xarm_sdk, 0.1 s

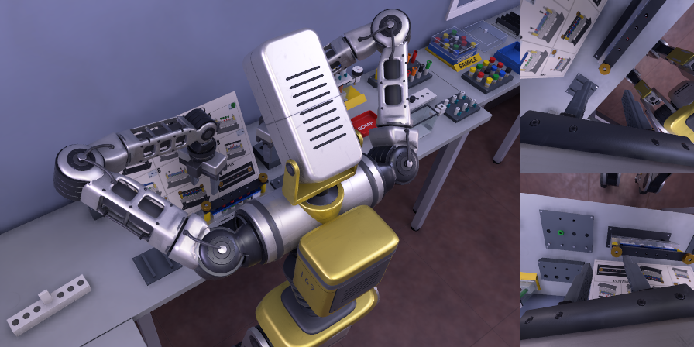R 339 -109 253, 0 0 -100, -36 93 0, 49. L 335 106 254, 0 0 -100, -89 -45 0, 50. Base. Camera -383 428 1216, 54 -37 -76, -53 -84 3
right.set_servo_cartesian([339.4, -109.4, 253.4, -179.9, -0.1, -159.0])
right.set_gripper_position(379)
left.set_servo_cartesian([335.2, 106.1, 253.5, -179.9, 0.0, -63.3])
left.set_gripper_position(385)
base.move(0.0, 0.0, 0.0)

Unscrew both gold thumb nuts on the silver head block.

right.set_servo_cartesian([339.8, -108.9, 251.8, -179.9, -0.1, -161.5])
left.set_servo_cartesian([335.7, 106.1, 251.0, -180.0, 0.0, -63.3])
base.move(-0.2, 0.0, 0.0)
